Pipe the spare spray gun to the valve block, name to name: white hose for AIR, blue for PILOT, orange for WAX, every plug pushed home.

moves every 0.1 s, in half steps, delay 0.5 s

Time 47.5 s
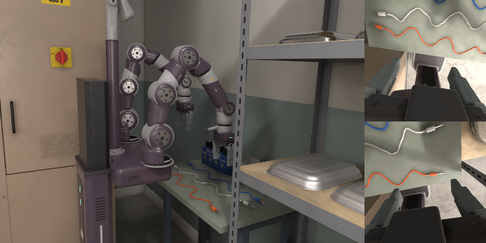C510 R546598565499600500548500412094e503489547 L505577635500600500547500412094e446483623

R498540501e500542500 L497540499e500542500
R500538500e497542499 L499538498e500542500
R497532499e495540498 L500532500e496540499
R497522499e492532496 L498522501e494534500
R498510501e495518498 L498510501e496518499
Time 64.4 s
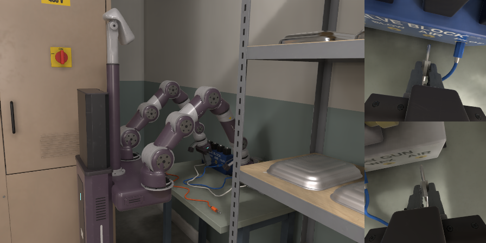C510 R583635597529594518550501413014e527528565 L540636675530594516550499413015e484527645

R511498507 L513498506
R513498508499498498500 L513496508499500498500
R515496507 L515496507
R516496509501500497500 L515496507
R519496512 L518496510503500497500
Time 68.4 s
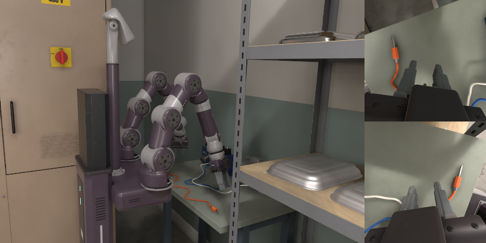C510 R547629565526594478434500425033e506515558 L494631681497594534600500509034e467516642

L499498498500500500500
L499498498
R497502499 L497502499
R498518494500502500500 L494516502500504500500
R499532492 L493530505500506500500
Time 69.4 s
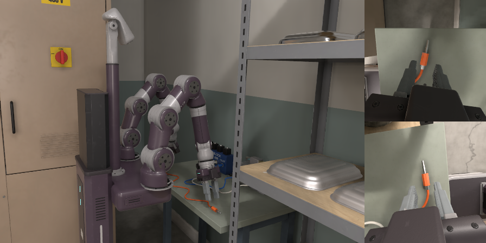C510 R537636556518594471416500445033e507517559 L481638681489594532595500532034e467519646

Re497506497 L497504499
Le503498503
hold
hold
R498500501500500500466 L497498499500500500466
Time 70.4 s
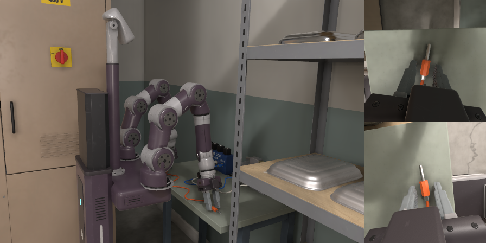C510 R538645554518594471416500446033e512524560 L480647683490594533596500529034e470525650

R506484511500492500500 L507486502500508500500
R516466522500480500500 L515472505500516500500
R525454536500466500500 L522460509500528500500
R532448548501452497500 L531452510498540501500
R538458561502446499500 L541456513498546501500
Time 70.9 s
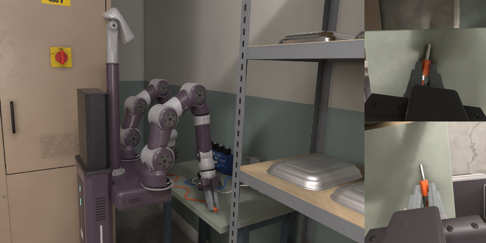C510 R538645554518594471416500446014e512524560 L480647683490594533596500529015e470525650

R542470570500446500500 L548466517498548501500
R541484575500448500500 L553476519498546501500
R542490577502446499500 L557482518498546501500
R542492577502444499500 L559488517498548501500
R540494577502446499500 L557490518497548499500
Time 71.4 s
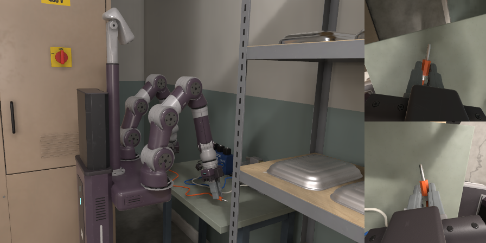C510 R544635563526594478436500423014e508518559 L486637685499594533600500504015e467519648

R542494577501446497500 L557492518499548498500
R543494576501446497500 L558494520500548500500
R544498571502448499500 L558498520500548500500
R544502565502450499500 L555504519501546497500
R549508555502452499500 L554510521503546497500
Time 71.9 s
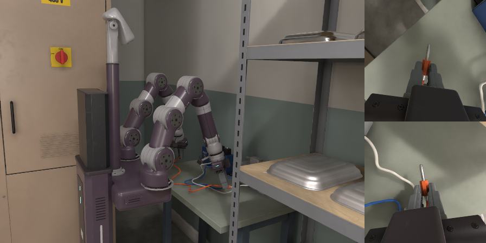C510 R555631584533594493482499402014e509518564 L501633691511595529592501461015e467517649

R552512545504456499500 L552514522504546494500
R542514530501470497500 L539514516502534495500
R529512515501482497500 L527508510501518497500
R515504505502492499500 L512502504
L502500499502502499500
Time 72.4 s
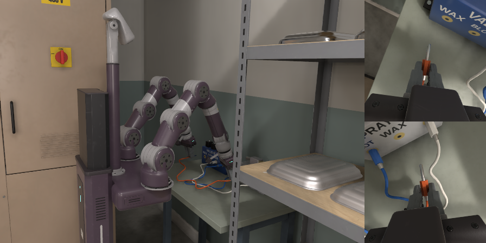C510 R567632604532594509531499405014e516522570 L517633697523595521567500426015e471522654

hold
hold
R509498497500498500500 L502498506498502501500
R518498496 L507498513498504501500
R517500500 L508498512
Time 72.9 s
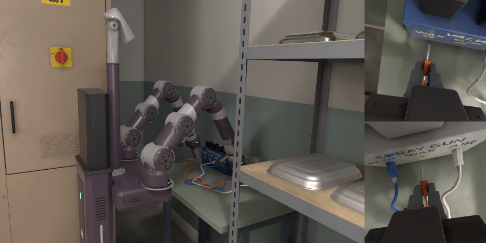C510 R575635610529594517549500413014e523528573 L525636701529594517550500413015e475528659

R514500504 L511498507
R512498504499500498500 L512498504
R513496506 L513496506
R513496508 L513496508
R515496507 L515496507501500497500
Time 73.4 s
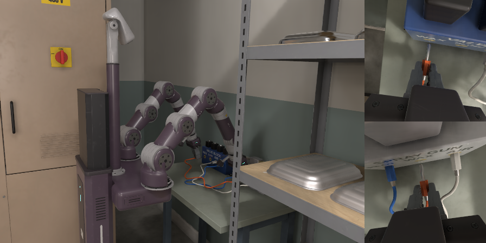C510 R578635610529594517550500414014e524529572 L526636703529594516548500412015e476529660

R515496507 L517496507
R520496510 L520496510
R523496511503500497500 L522494509
R520496510 L520494510503500497500
R525494512 L525494512
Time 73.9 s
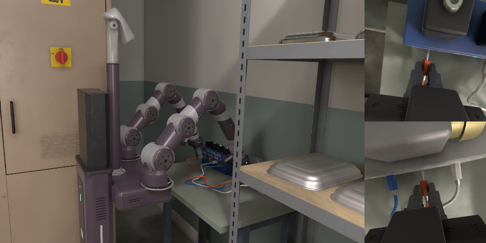C510 R581635612529594516550500414014e526531573 L529636705529594516548500412015e477531661

R529494515504500492500 L531492515
R534494518 L533492516504500492500
R534494520 L536492519
R526494514 L531492517
hold
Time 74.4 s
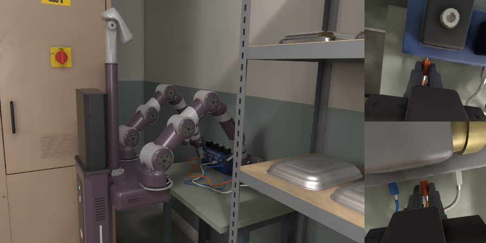C510 R583635613528595516550500414014e528533574 L531636706528595516549500413015e479533662

hold
R510496503501500497500 L510496503503502497500
R502498499500500500516 L500498500500500500516
R499500498 L497498499
hold
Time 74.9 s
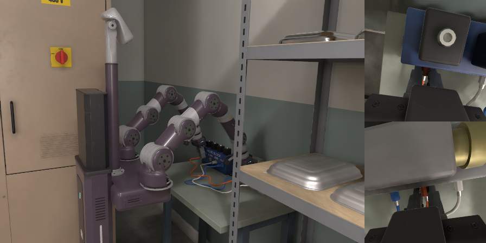C510 R585635615529594516550500414014e529535575 L534636707529595515549499413015e480534663

hold
R494492496 L496494495
R494484496 L494484496
R492472494 L489470493
R484456491500500500503 L483456489500500500503
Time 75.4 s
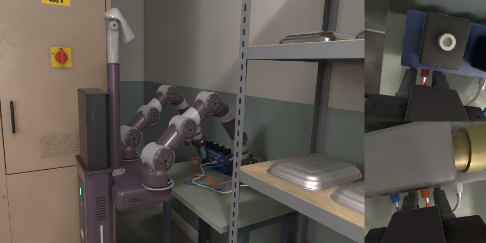C510 R586635615528595516550500413030e529534575 L534637707528595515549499413031e480534663

R476446485500500500540 L476448485500500500540
R465442478 L463444479
R455444473500500500530 L455444473500500500530
R447444470 L447446470
R445448469 L442448467
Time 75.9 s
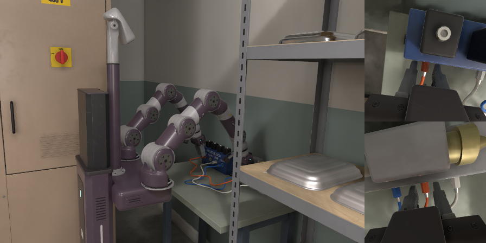C510 R584631614529594516550500413030e527532574 L532632706529595515549499413031e478531661

R453460474 L452460472
R466472482 L466474480
R483486489 L482486490
R494496496
hold
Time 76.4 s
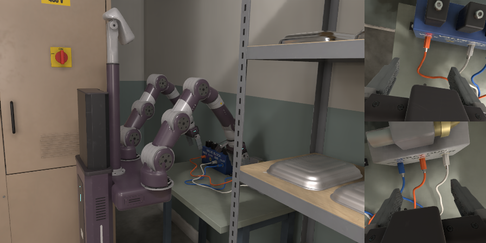C510 R573616607529594516550499414093e516519566 L521617700530594516549499413094e467519653

hold
L499498498
hold
hold
hold
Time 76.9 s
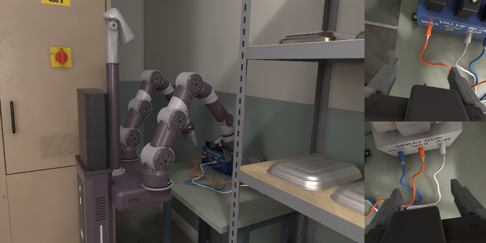C510 R567611604529594516550499414093e508514561 L515613696529594515549499413094e460514648

hold
hold
hold
hold
hold
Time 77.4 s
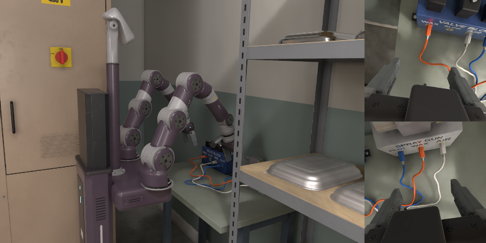C510 R567611604529594516550499413093e508514561 L515613696529594515549499413094e461514648

hold
hold
hold
hold
hold
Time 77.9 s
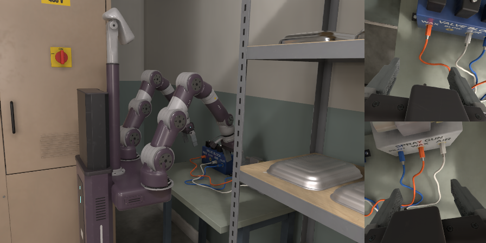C510 R567611604529594516550499413093e509514561 L515613696529594515549499413094e461514648

done
